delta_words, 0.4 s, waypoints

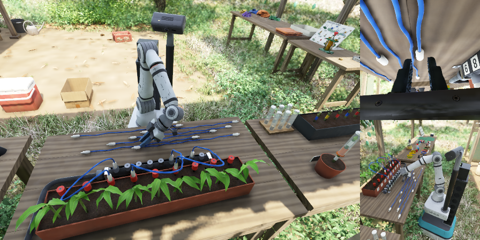R -143 686 636, -68 70 -20, 28 -1 -96, 23. Base. Camera 726, 4 64 77, 100 -6 0

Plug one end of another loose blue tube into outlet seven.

R left 22 down 15 near 11 cw 2 B500500500
